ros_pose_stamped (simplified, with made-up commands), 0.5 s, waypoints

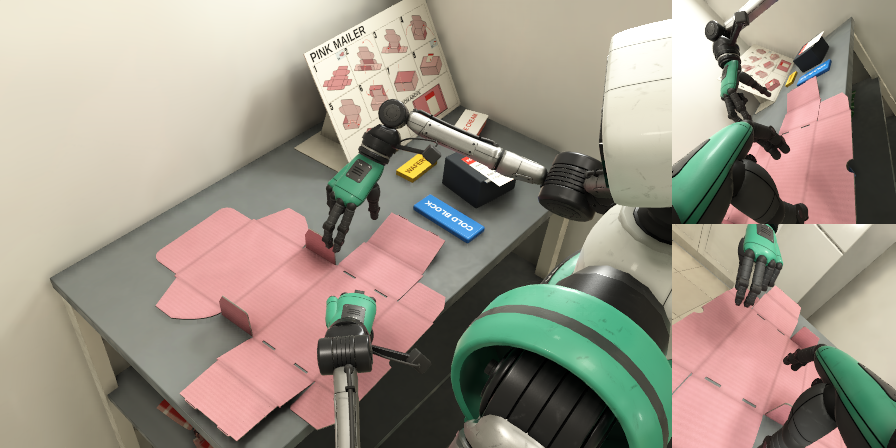R 516 -138 110, 2 6 -100, 3 100 6, 96, tips 15 -13 123, 24 106 124, 6 106 125, -10 40 66, -21 39 59. L 373 32 79, 24 -21 -95, -47 83 -31, 63, tips 15 -4 124, 23 -83 126, 6 -83 125, -10 -40 66, -21 -39 60. Base. Camera -65 615 983, 47 -57 -67, -77 -64 0
right_pose: {position: {x: 0.5165, y: -0.1382, z: 0.1100}, orientation: {x: 0.014, y: 0.999, z: 0.028, w: 0.011}}
right_gripper: {position: 0.0960}
right_thumb: {thumb_x: 0.0148, thumb_y: -0.0126, thumb_z: 0.1228}
right_index: {index_x: 0.0237, index_y: 0.1062, index_z: 0.1241}
right_middle: {middle_x: 0.0064, middle_y: 0.1064, middle_z: 0.1249}
right_ring: {ring_x: -0.0097, ring_y: 0.0405, ring_z: 0.0658}
right_little: {little_x: -0.0215, little_y: 0.0389, little_z: 0.0593}
left_pose: {position: {x: 0.3727, y: 0.0320, z: 0.0786}, orientation: {x: -0.259, y: 0.952, z: -0.137, w: 0.088}}
left_gripper: {position: 0.0634}
left_thumb: {thumb_x: 0.0154, thumb_y: -0.0042, thumb_z: 0.1243}
left_index: {index_x: 0.0234, index_y: -0.0826, index_z: 0.1256}
left_middle: {middle_x: 0.0060, middle_y: -0.0827, middle_z: 0.1254}
left_ring: {ring_x: -0.0096, ring_y: -0.0404, ring_z: 0.0660}
left_little: {little_x: -0.0211, little_y: -0.0389, little_z: 0.0597}
base: {forward: 0.0000, left: 0.0000, turn_left: 0.000}

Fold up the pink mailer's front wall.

right_pose: {position: {x: 0.5244, y: -0.0194, z: 0.0776}, orientation: {x: 0.019, y: 0.999, z: 0.022, w: 0.020}}
right_thumb: {thumb_x: 0.0153, thumb_y: -0.0117, thumb_z: 0.1228}
right_index: {index_x: 0.0239, index_y: 0.1063, index_z: 0.1237}
right_middle: {middle_x: 0.0062, middle_y: 0.1061, middle_z: 0.1248}
right_ring: {ring_x: -0.0098, ring_y: 0.0409, ring_z: 0.0660}
right_little: {little_x: -0.0213, little_y: 0.0389, little_z: 0.0591}
left_pose: {position: {x: 0.3246, y: 0.0479, z: 0.0422}, orientation: {x: -0.460, y: 0.845, z: -0.234, w: 0.141}}
left_gripper: {position: 0.0497}
left_thumb: {thumb_x: 0.0154, thumb_y: -0.0169, thumb_z: 0.1240}
left_index: {index_x: 0.0234, index_y: -0.0765, index_z: 0.1251}
left_middle: {middle_x: 0.0060, middle_y: -0.0769, middle_z: 0.1249}
left_ring: {ring_x: -0.0096, ring_y: -0.0404, ring_z: 0.0651}
left_little: {little_x: -0.0204, little_y: -0.0389, little_z: 0.0594}
base: {forward: 0.0000, left: 0.0001, turn_left: 0.000}
